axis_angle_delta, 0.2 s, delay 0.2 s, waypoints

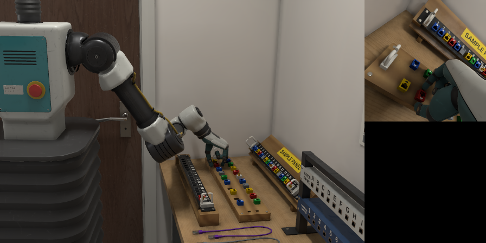R 391 -547 42, 0 0 -100, 17 -99 0, 16, tips 15 25 125, 15 69 125, 6 43 74, -10 40 66, -21 39 59. Base. Camera -1207 -419 677, 96 0 -28, 1 -100 1

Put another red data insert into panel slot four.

position: 0.0 0.2 0.0; gripper: 0.8; thumb: 0.0 0.6 0.0; index: 0.0 -0.4 0.0; middle: 0.0 0.0 0.0; ring: 0.0 0.0 0.0; little: 0.0 0.0 0.0
base: 0.0 0.0 0.1
